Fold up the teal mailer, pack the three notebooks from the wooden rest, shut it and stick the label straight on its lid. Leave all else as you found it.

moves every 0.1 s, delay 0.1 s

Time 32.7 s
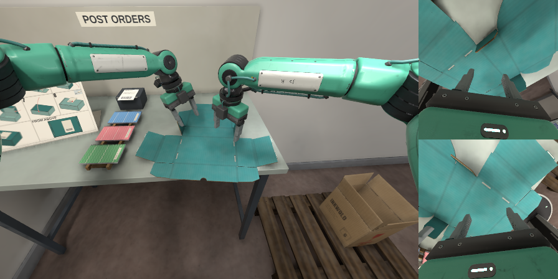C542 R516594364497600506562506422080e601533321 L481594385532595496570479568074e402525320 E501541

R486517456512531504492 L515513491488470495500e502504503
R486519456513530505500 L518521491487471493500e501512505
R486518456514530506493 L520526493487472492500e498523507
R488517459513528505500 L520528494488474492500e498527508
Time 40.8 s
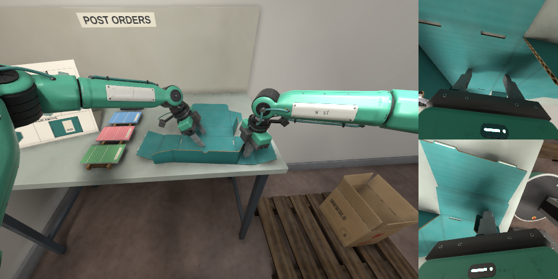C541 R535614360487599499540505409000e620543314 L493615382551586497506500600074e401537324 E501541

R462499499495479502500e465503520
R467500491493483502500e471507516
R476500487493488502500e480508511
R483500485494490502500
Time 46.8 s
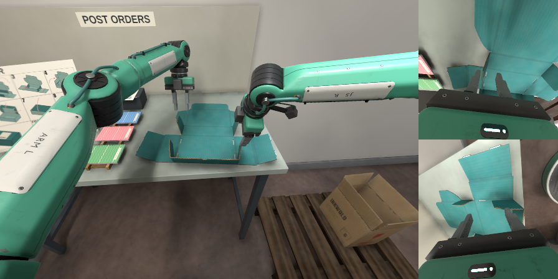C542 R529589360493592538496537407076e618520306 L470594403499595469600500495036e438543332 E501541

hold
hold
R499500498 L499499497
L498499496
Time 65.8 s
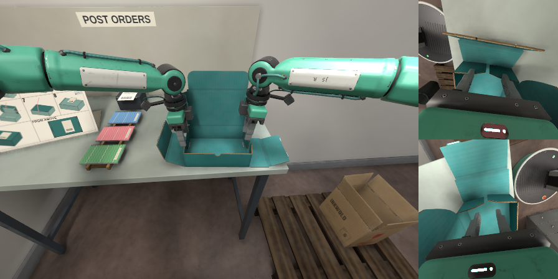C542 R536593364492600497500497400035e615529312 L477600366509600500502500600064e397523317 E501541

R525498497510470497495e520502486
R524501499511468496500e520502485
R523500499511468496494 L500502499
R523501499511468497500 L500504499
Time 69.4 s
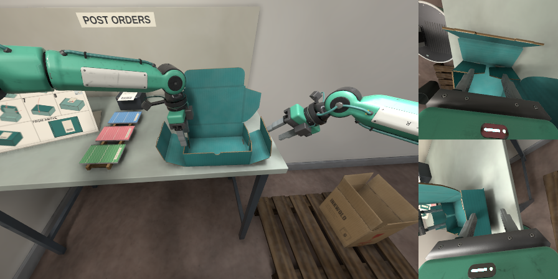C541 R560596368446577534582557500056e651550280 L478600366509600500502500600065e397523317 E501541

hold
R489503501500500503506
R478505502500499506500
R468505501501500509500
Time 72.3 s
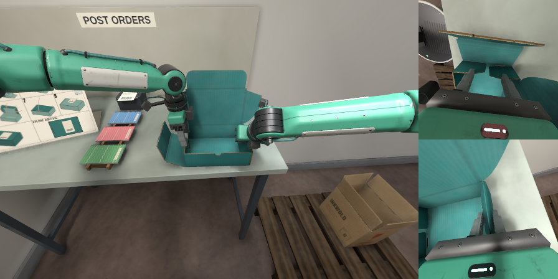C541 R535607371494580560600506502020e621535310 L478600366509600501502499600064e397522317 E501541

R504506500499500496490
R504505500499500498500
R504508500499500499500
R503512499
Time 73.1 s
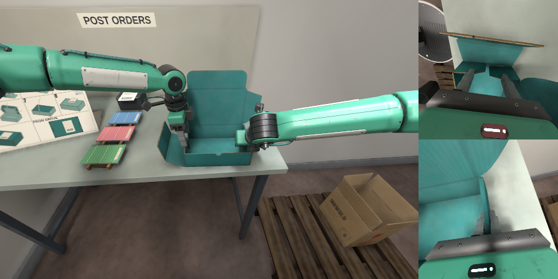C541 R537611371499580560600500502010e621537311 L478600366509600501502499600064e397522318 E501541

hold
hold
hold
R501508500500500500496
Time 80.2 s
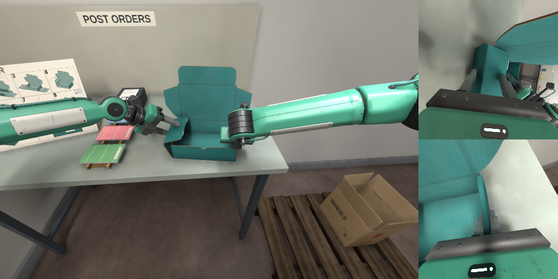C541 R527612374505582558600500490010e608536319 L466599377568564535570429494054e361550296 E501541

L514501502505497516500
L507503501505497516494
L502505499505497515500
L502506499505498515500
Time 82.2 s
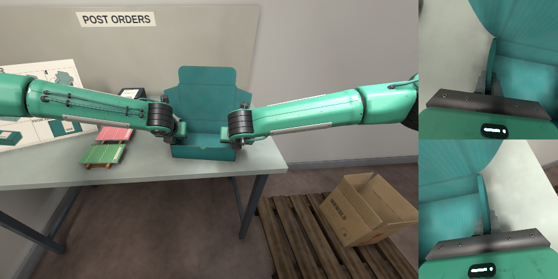C541 R527612374506582558599500490010e607536319 L468609378504580559600500493012e387529314 E501541

L499514500499500500497
hold
hold
hold
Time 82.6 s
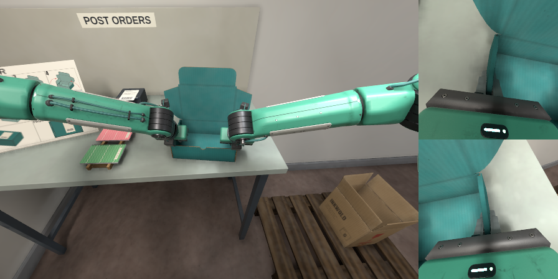C541 R527613374506581558599500490010e607537320 L468612378504580559600500493009e387530315 E501541

R500503500 L499514500
R500502501 L499519500
L499521500500499499500
L499521500
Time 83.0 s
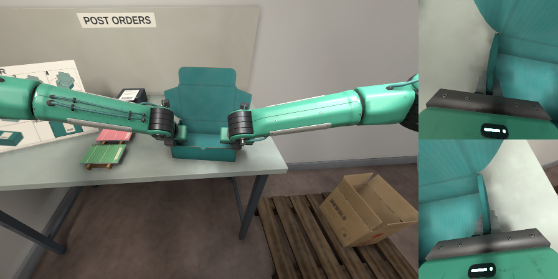C541 R526613375506582558599500490010e607537320 L468613378504581558600501493010e387531316 E501541

L498521501501498500500
L498522501501498501500
L497522501502499502500
L496520502503499504500
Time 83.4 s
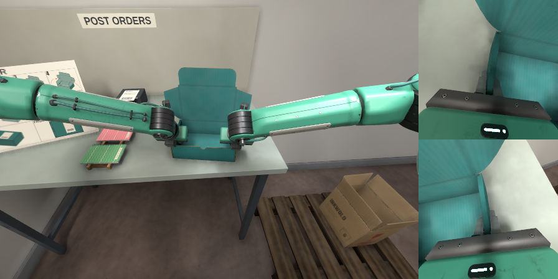C541 R527613375506582558599500490010e607537320 L468614379503582557600501493010e388531316 E501541

L496518502504499504500
L496515502504499504500
L497512502504499502500
L498509502504499499500e500505502
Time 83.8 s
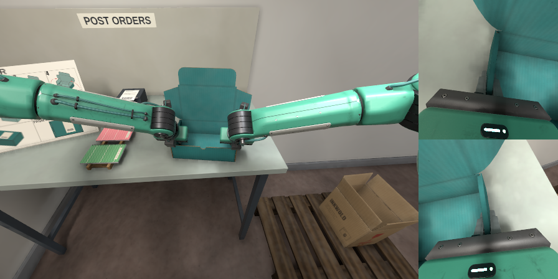C541 R526612375506582558599500490010e607537320 L468614378502583556600503492010e388531316 E501541

R500503501 L499506502503500498500
R500504500 L499504502504500498500
L500503502504500498500
hold
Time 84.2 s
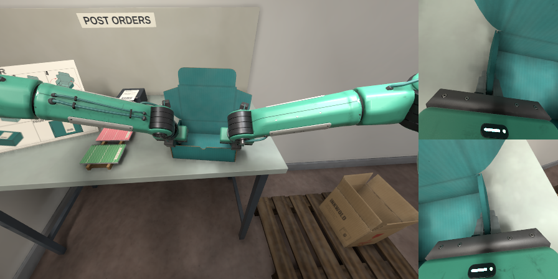C541 R526613374506581558599500490010e607537320 L468614378504583556600501492010e387530315 E501541

hold
R500502502501499500510 L500501503503501500504
R500499504501498500500 L501498504503501500511
R500494504 L501492504
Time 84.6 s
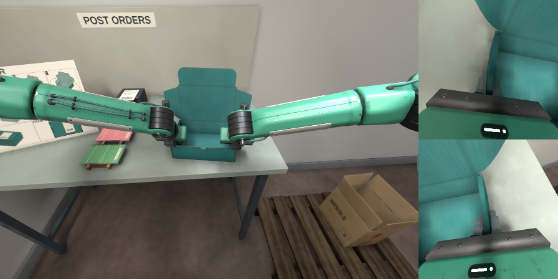C541 R526612374505582558600500490020e607537319 L468614378504583556600501492010e387530315 E501541

R501489501501499500512 L501488501503501499508
R501487499501500500500 L500487499
R500487498 L500486498500500500500
R500485497497500500500 L499474495493500501500e502483494
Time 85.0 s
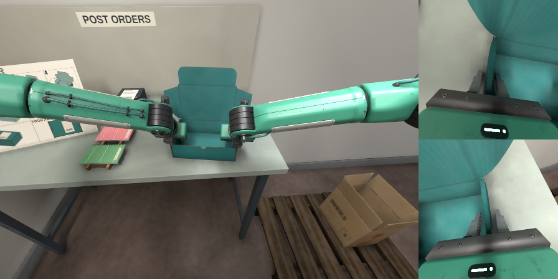C541 R527608375505581558600500492032e608534318 L468609378505581558600500491029e386528313 E501541

R500480495494500500500 L497461491487501502513e499476489
R500476493492500500500 L489460486485509505500e492480485
R500475493492500501500 L479469484486518507519e484489483
R501475494492500501500 L469480484488525509500
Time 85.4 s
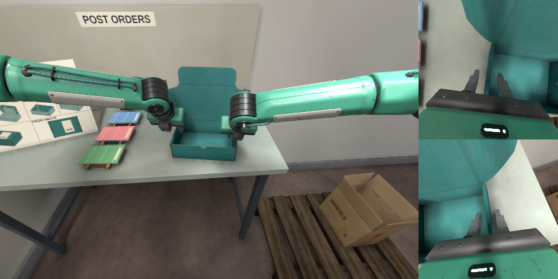C541 R526600373504586551600500492032e609529316 L465595374504590543598504483051e382520307 E501541

R504476494491501501500 L465488486490529510517
R512477493490503502500 L462492486490531511500
R519478492490504504500 L460492486490532511514
R524478493490504504500e518495487 L457493485491532510500e479507482
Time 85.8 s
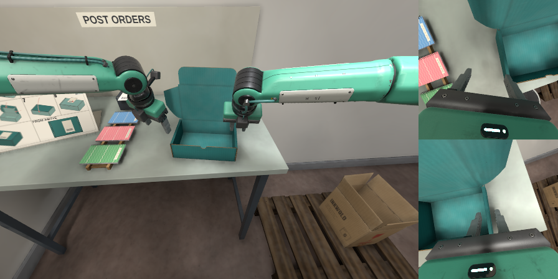C541 R530590370503592539599501489032e614526312 L450590368505596526582511444087e373523299 E501541

R525478493489504504504 L453495485491532509509e479508481
R524479492489505504500 L447498486492533508500e476512478
R523480493490505504500 L443501487492533506509e475516477
R524479493490505504500 L439504487492534504500e475518475
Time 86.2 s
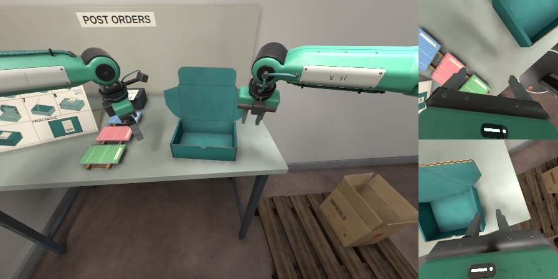C541 R539581368499597525598506483036e621524306 L430588363503599512547509412109e362527289 E501541

R523479493490504504500 L440508487492532504500e478518477
R520482494491504503500 L454521490495524503500e485517485
R515486495493503502500 L474531494497515503500
R510492497496502501500 L488525497
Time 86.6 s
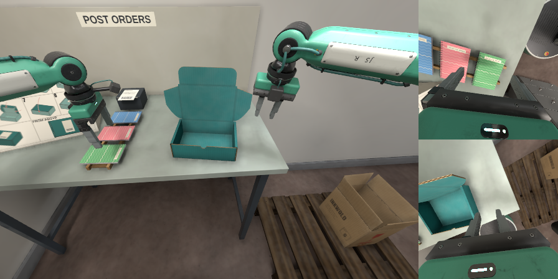C541 R548573365495599512597508476036e625524303 L408595358501600501509501400110e354535281 E501541

L497510499499502501500
hold
R500499499500500500500
L501499499501500500500
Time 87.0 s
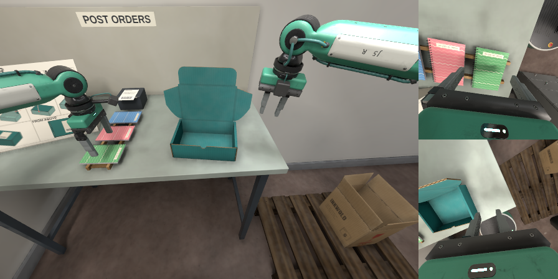C541 R550572365494599509596508475036e625524302 L406599358500600499505499400110e354536281 E501541

R501500499 L501499499
hold
hold
hold
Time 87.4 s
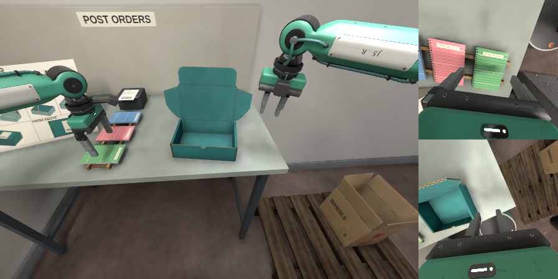C541 R550572365494599509596508475036e625524302 L406599358500600500505500400110e354536281 E501541

hold
R501499499
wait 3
L500511498
L501523498
L501527497
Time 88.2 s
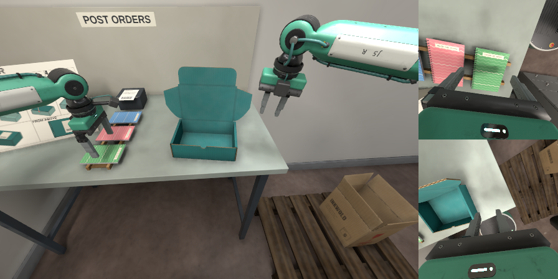C541 R550572365494599509596508475036e625524302 L406603357500600500505500400110e354536281 E501541

L500522498500501500500
L500517498
L500512499500500500479
L501507499e502498503
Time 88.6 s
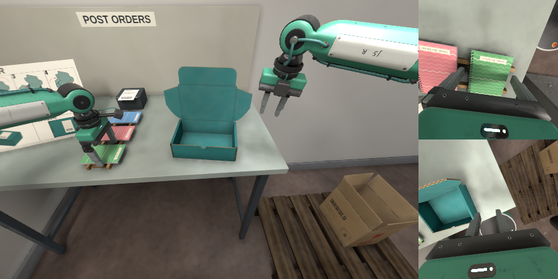C541 R550572365494599509596508475036e626524302 L406612357500600500504500400102e354540282 E501541

Le502498503
hold
L500497499
L500482499500500500493
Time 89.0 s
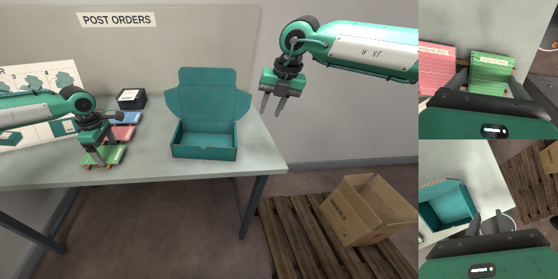C541 R550572365494599509596508475036e625524303 L406613357500600500505500400095e354540283 E501541

R501499499 L501463500501500500504
L507452500e505483501
L515452501500501500500e510479507
L533464505499502501500e519479520
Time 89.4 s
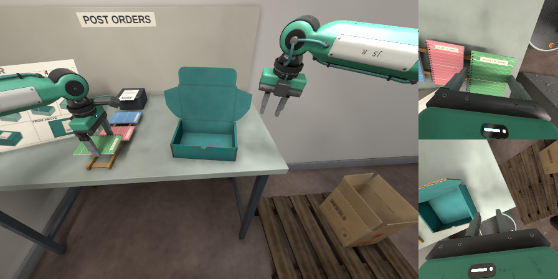C541 R550572365494599509596508475036e626524303 L409596358500600500504500400095e355534282 E501541

L551478508499503501500e527482532
L561491510500503500500e533483537
L563497510500503499500e537485538
L565500510500504500500e541488539
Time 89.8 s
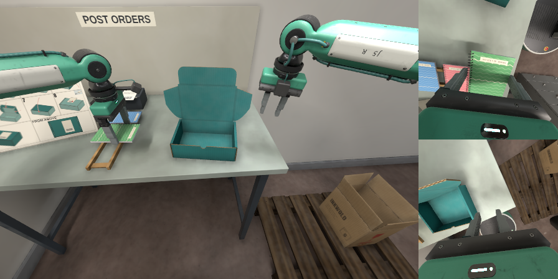C541 R550572365494599509596508475036e625524302 L431590362500600499500499400095e367526295 E501541

L566501510501504500500e544491539
L564501510501503500500e545494536
L563501510500503499500e547496534
L563501510500503499500e550498532
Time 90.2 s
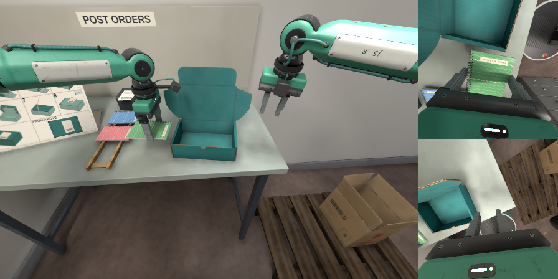C541 R550572365494599509596508475036e625524302 L459591367499600500495500400095e386523311 E501541

L563502509500503499500e552499529
L564503508501502500500e555501527
L563505506501502500500e555504524
L557506504e551505519
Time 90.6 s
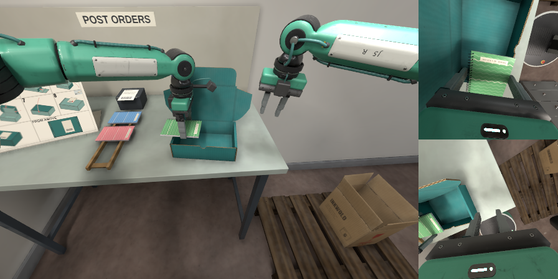C542 R550572365494599509596508475036e625524302 L482593371499600500492500400095e403522319 E501541

L550506503e545507515
L530503502
hold
hold
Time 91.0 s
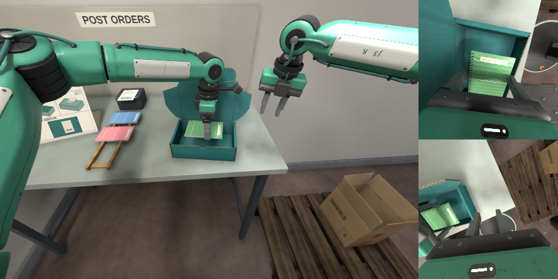C542 R550572365494599509596508475036e625524302 L499595372499600500491500400095e420524325 E501541

hold
hold
hold
L499499499
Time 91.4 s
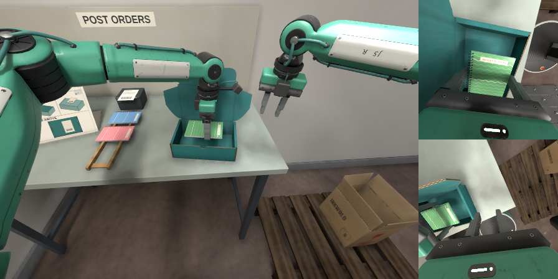C541 R550572365494599509596508475036e625524302 L499595372500600500491500400095e420524325 E501541

L498499499
hold
hold
hold
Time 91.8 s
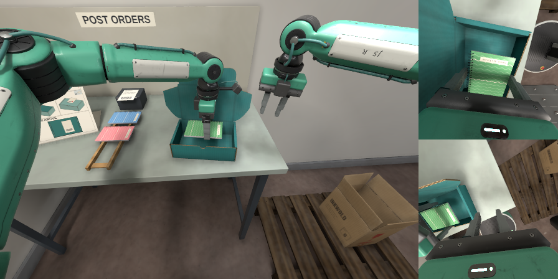C541 R550572365494599509596508475036e625524302 L499595372500600500491500400095e420524325 E501541

L499517499
L499535500
L499545500e504522508
L500540500e505520507
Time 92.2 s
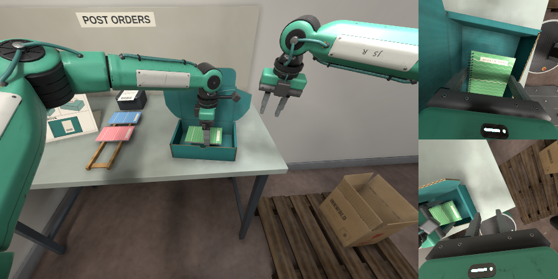C542 R550572365494599509596508475036e625524302 L499606373500600500491500400095e420530327 E501541

L500530499e504516505
L499519499500499500510e503512504
L499507499
L499502499500500500500
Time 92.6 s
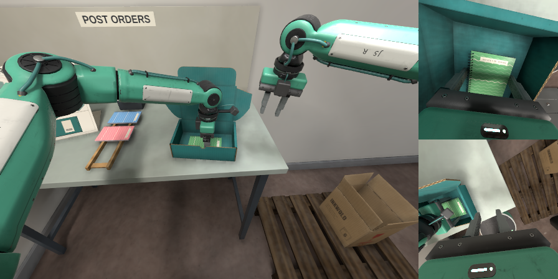C542 R550572365494599509596508475036e625524302 L499616373500600500492500400095e421534329 E501541

hold
hold
hold
L499497499
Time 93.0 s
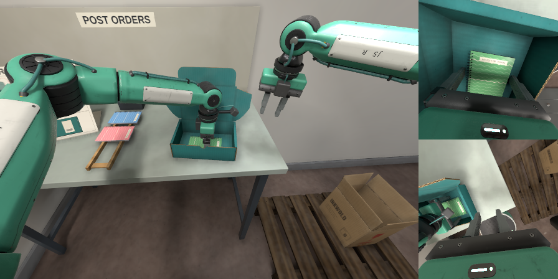C541 R550572365494599509596508475036e625524302 L499616373500600500491500400105e421534329 E501541

L499481499
L499462499e499484495
L498450499e499478493
L493449498e496478492
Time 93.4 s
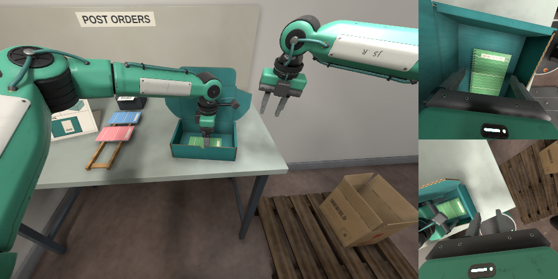C542 R550572365494599509596508475036e625524302 L499606373500600500491500400105e420531328 E501541

L474464496e477484489
L452479494e459491486
L437489493e448497482
L434492493500499500505e447500479
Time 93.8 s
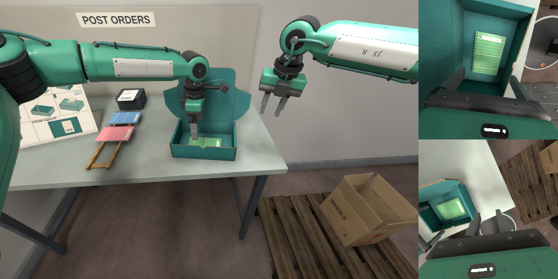C541 R550573365494599509596508475036e625524302 L485593371500600500492500400105e411523323 E501541

L436495493500498500500e450502477
L435496494500497500500e452504475
L436497499500497500500e457507476
L436497506500497500500e464508478
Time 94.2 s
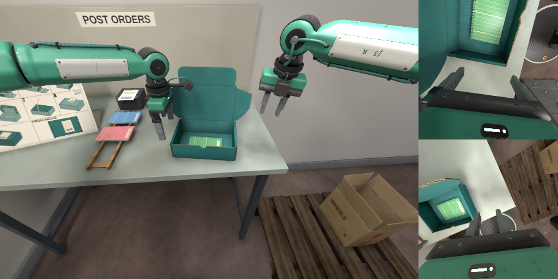C541 R550572365494599509596508475036e625524302 L455591369500600500495500400110e384524310 E501541

L438497514500497501500e472508482
L439498520500497501500e478510486
L441498523500497500500e484510491
L440498525500497500500e487510492
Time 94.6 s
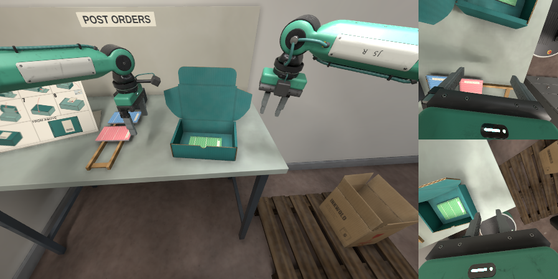C541 R550572365494599509596508475036e625524302 L433590375500600500499500400110e375526304 E501541

L442499525500497501500e492509496
L443503524501497501500e494510499
L458516517501497501500e496513502
L476529509e498515504
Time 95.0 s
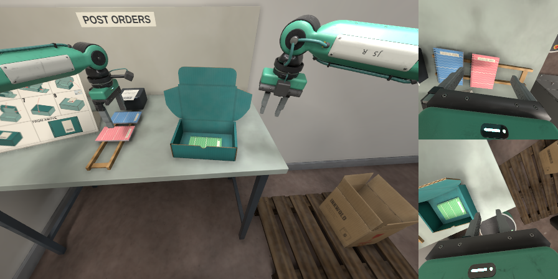C541 R550572365494599509596508475036e626524302 L408592385500600500503500400110e370530300 E501541

L492523503
hold
L501498499
L501498499
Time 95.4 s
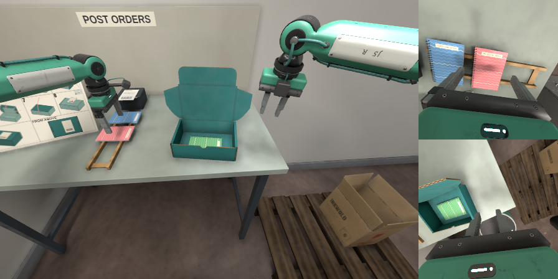C541 R550572365494599509596508475036e626524302 L405599386500600500504500400110e369534301 E501541

L501501499
L501512500
L500522500
L500526499
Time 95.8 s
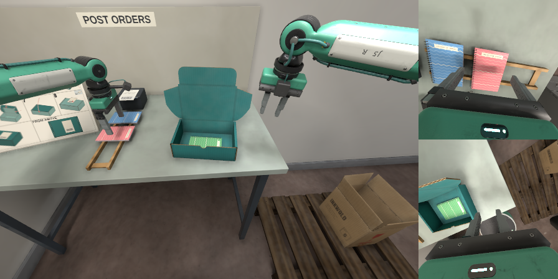C541 R550572365494599509596508475036e626524302 L405604387499600500504500400110e369536302 E501541

L500523499
L500518499e503506505
L500513499500499500479
L501506499
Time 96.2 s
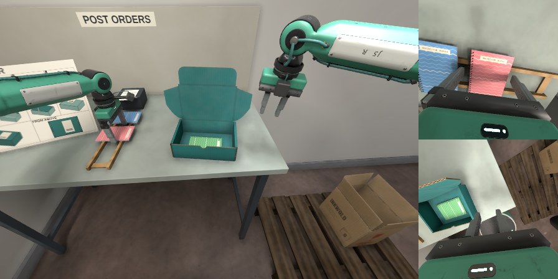C541 R550572365494599509596508475036e626524302 L404612387499600500504500400110e369539302 E501541

L501502499500500500500
hold
L501496499
L500480499500500500493
L501461498500500500504
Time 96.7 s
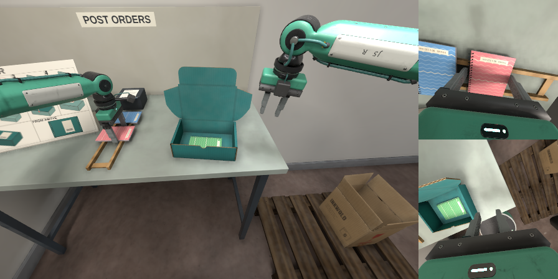C541 R550572365494599509596508475036e626524302 L405613387500600500504500400095e369539303 E501541

L507449496e504481497
L516450492500501500500e506479498
L534464485500502500500e508482501
L550480478500503500500e510486504
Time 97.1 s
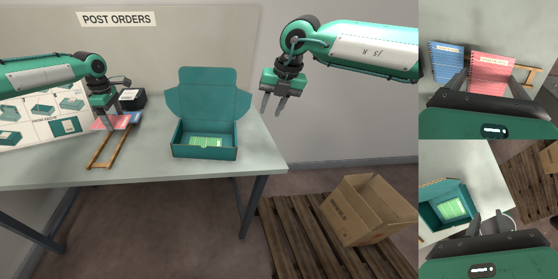C541 R550572365494599509596508475036e626524302 L408595385500600500504500400095e370532301 E501541

L560493474500503500500e513490508
L563498473499503500500e516492512
L563500473499504500500e520492515
L563501475500504500500e524492517
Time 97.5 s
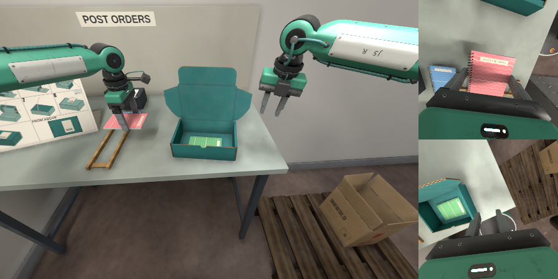C541 R550572365494599509596508475036e625524302 L430590376499600500500500400095e374527303 E501541

L564501481500503499500e531493521
L566501489500503499500e539493525
L566502496499503500500e546496528
L567502502500503500500e551498529
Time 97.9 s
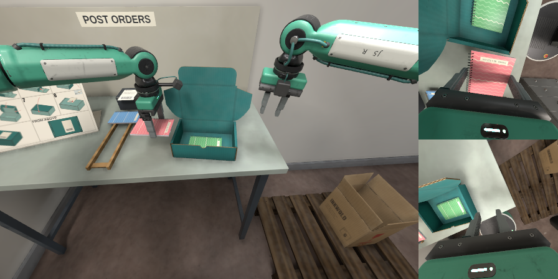C541 R550572365494599509596508475036e625524302 L457591369500600500495500400095e386523311 E501541

L567503504e554501527
L566505504500502499500e556503524
L560506503e553506520
L552505503e547506516
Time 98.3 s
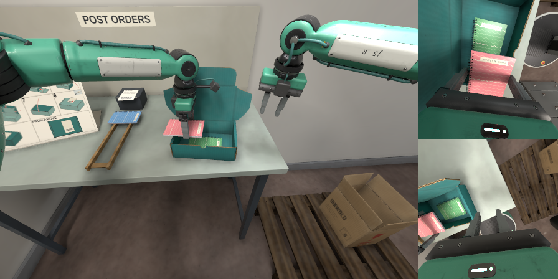C541 R550572365494599509596508475036e625524302 L485593371500600499492499400095e408523321 E501541

L530503502
L510501500
hold
hold
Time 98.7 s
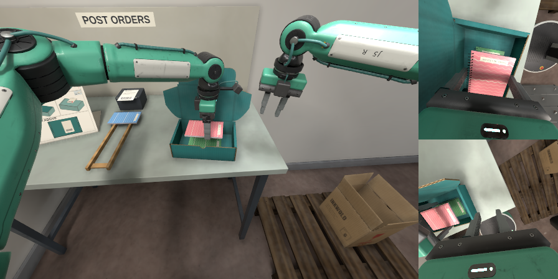C542 R550573365494599509596508475036e625524302 L499595372500600500491500400095e420524325 E501541

hold
hold
L499515500
L499531502
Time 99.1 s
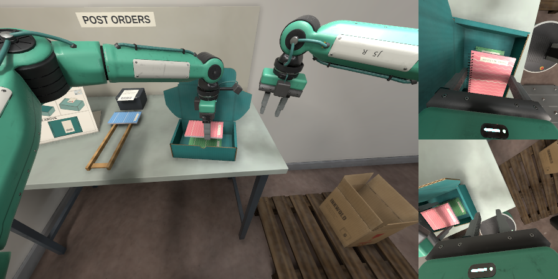C542 R550572365494599509596508475036e625524302 L499595372500600500491500400095e420524325 E501541

L498538502e503520507
L499535502e505517506
L499525500
L499516499501499500510
